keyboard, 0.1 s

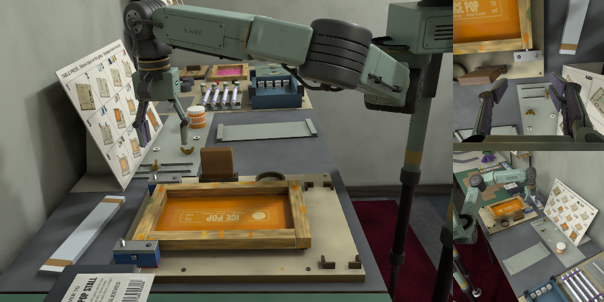R -157 318 776, -1 100 0, -99 -1 15, 77. Base. Camera 454, -3 42 91, 100 7 0

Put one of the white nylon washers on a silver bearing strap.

> d2 f4 w19 e2 x38
